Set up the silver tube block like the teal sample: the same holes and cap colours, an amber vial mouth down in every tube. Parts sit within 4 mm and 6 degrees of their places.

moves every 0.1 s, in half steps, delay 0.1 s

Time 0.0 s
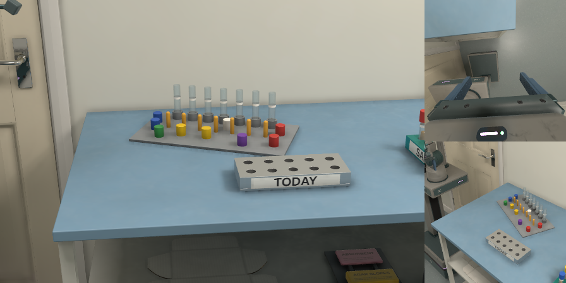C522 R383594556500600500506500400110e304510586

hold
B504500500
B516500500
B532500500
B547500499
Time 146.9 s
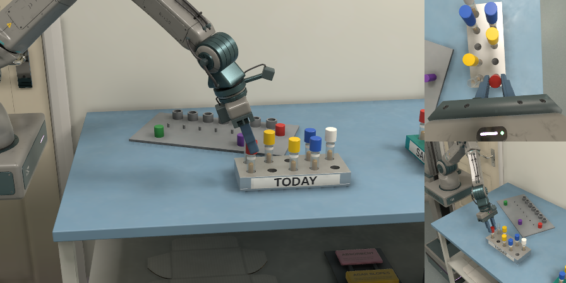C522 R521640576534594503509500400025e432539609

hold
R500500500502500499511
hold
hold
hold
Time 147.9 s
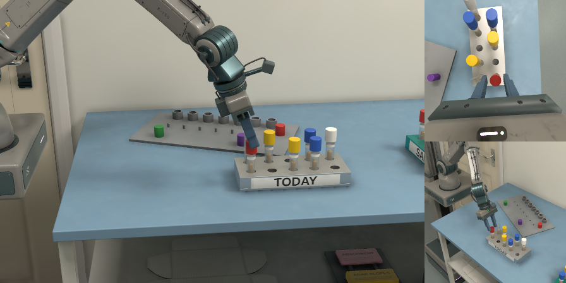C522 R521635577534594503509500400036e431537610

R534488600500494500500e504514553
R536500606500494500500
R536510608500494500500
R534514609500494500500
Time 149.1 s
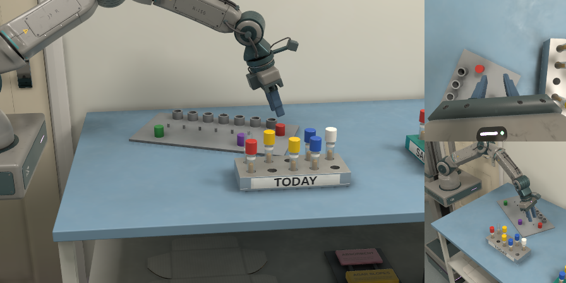C522 R542641638533594507522500402036e438557637

R516544551502496499500
R509534526502498499500
R505520509
R503508503
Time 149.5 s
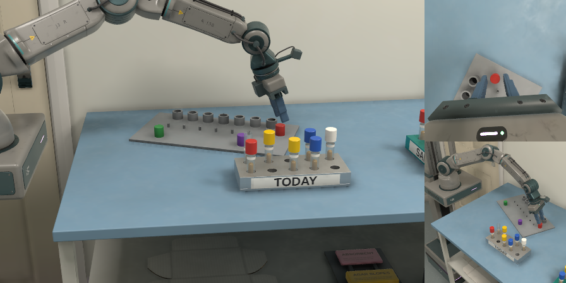C522 R546650650533594508525500403036e442567641

R500502500
hold
hold
hold
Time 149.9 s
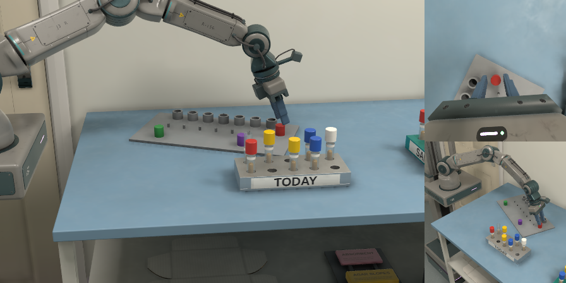C522 R546651650533594508524500403036e442568641

R498514499
R495526497
R495540497
R499538498
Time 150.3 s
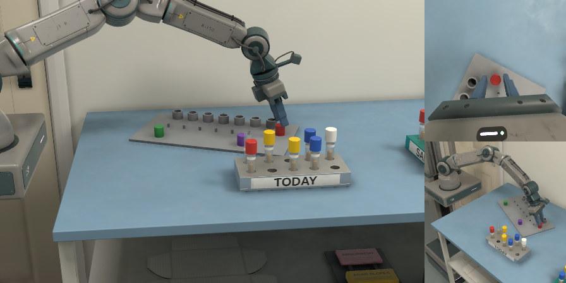C522 R546653650533594508524500403036e442568641

R500528500
R500510500
hold
hold
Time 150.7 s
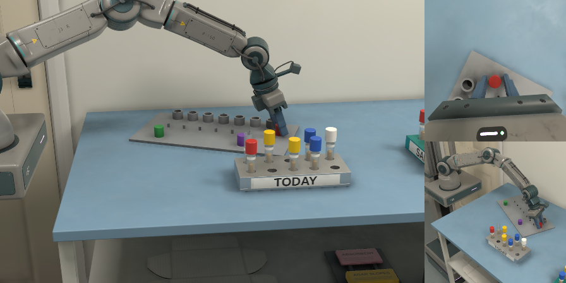C522 R546659650533594508525500403036e443571641

hold
R500500500500500500487
hold
hold
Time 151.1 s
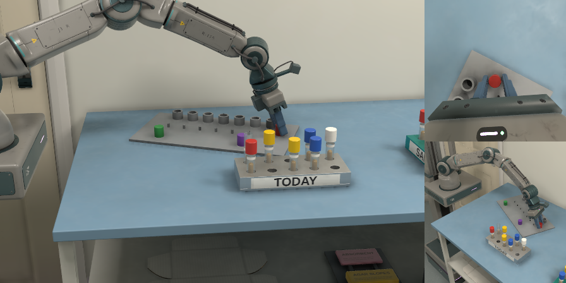C522 R545659650533594508525500403025e443571641

hold
R500494500
R500482500
R493466483
R481454455500504500500
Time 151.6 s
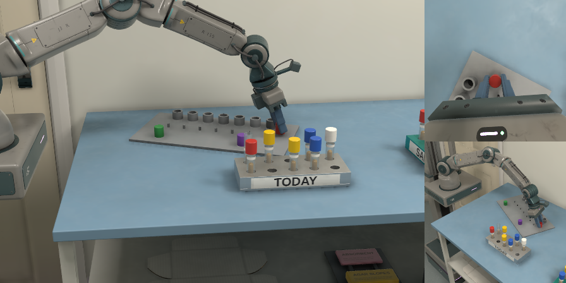C522 R545657650533594508525500403025e443570641

R469450428500506500500e476434482
R463450413500506500500e473430476
R462454409500506500500
R463454404500508500500
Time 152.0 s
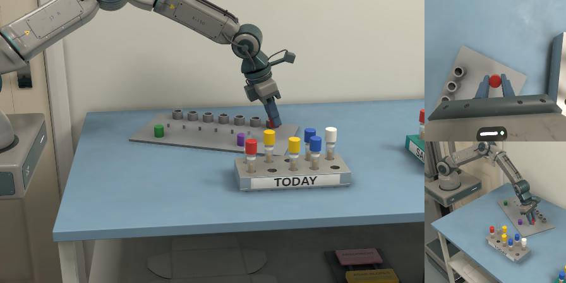C522 R539647635534594507521500402025e439558638

R461456405501508502500
R461458405501508502500
R461460405498508501500
R461462403498508501500
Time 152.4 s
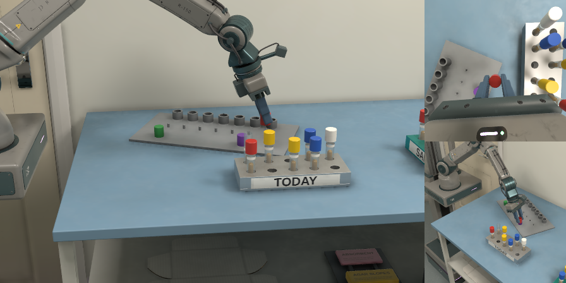C522 R532638616534594506515501401025e433546630

R461464403500508500500
R461466405500508500500e478464465
R465476412500506500500
R469488428500504500500
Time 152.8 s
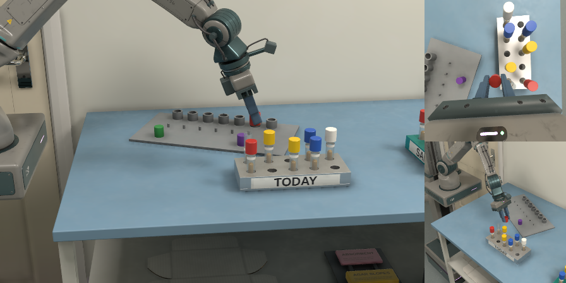C522 R523631597534594503510500400025e428537621

R479502448501504502500
R491506475
R499508496
hold
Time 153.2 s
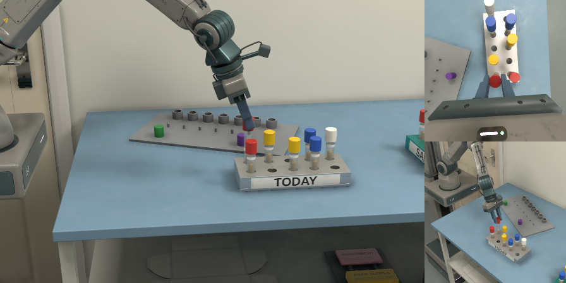C522 R520631588534594503508501400025e427534617

hold
R500500500
hold
R500502500
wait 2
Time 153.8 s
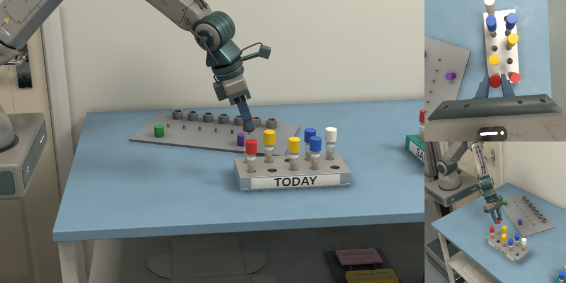C522 R520631588534594503508500400025e427535617

hold
R500502500
R500506500
R500514500
R500522500
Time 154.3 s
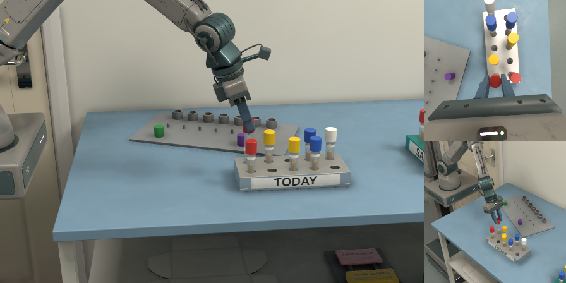C522 R520632588534594503508500400025e427535617

R500528500
R500530500
R500528500
R500520500
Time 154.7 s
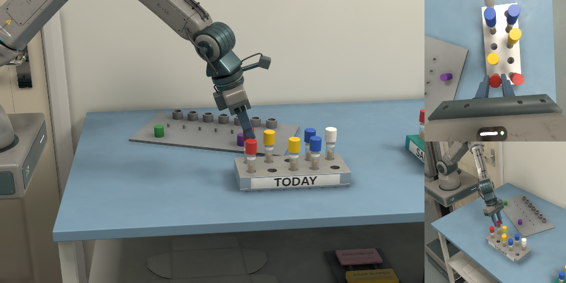C522 R520638588534594503508500400025e429536616

R500510500
hold
R498500501
hold
hold
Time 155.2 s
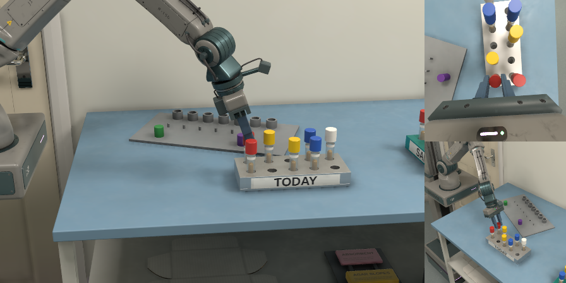C522 R520640588534594503508500400025e430537616

hold
R500500500499500498511
hold
R500500500500500500500
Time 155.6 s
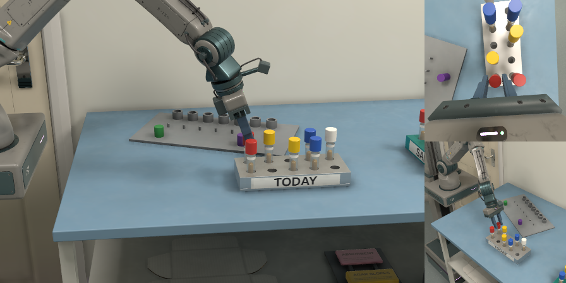C522 R520640588534594503508500400036e430537616

hold
R502496499
R500480500
R496460499
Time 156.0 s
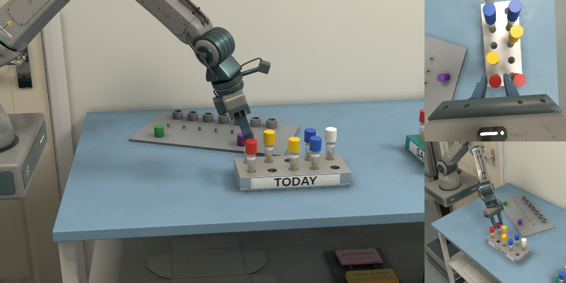C522 R520639588534594503508500400036e430537616

R476438503
R455428504
R435420506e426444510
R425424506e419442508
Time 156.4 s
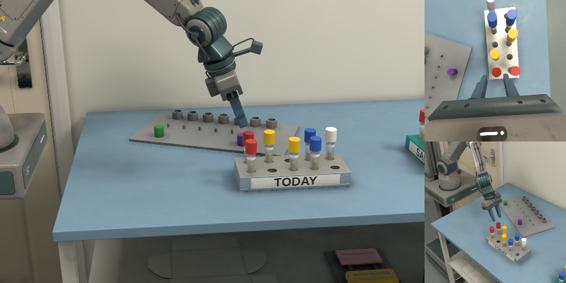C522 R514627589534594503508500400036e423531616

R423430507e416446503
R427440506
R439464505
R454484505
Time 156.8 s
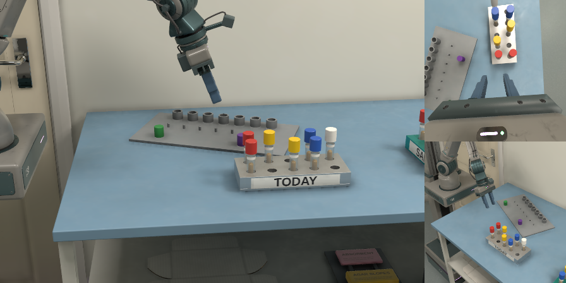C522 R499613591535594503508500400036e406520617

R475498501
hold
R500500500
hold
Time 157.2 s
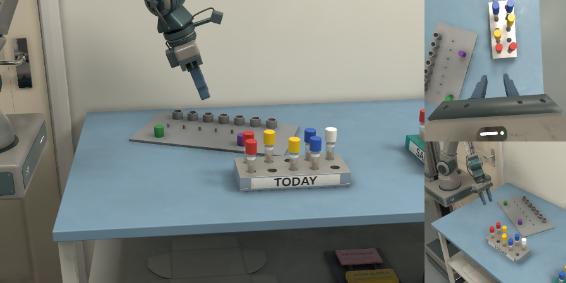C522 R495612591534594503508500400036e400517616

hold
hold
hold
hold
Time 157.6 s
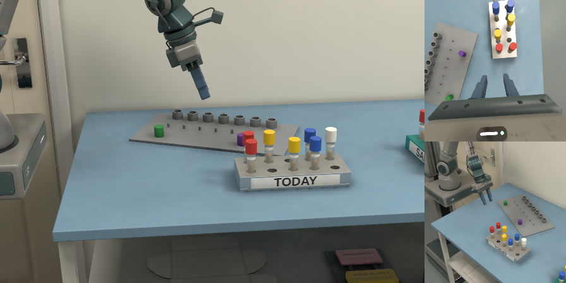C522 R495612591534594503508500400036e400517616

hold
hold
hold
hold
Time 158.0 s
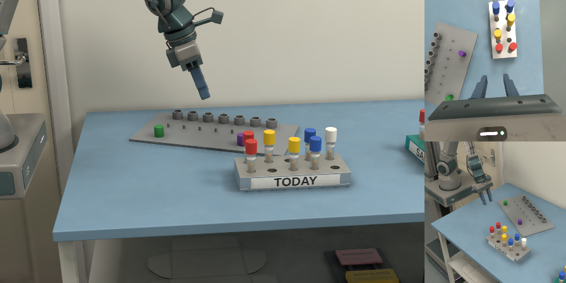C522 R495612591534594503508500400036e400517616

done
